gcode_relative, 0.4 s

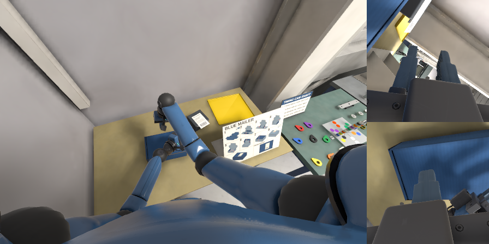R 551 73 1071, 7 22 -97, 14 -97 -21, 0. L 530 -68 1004, 69 -69 -23, 42 12 90, 30. Base. Head -6 56. Camera 100 -7 1759, 56 -6 -83, -10 -99 0

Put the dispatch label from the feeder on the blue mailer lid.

T2 G91 G1 X18.5 Y-83.7 Z-32.2 A1.4 B-0.9 C12.7 S29.9
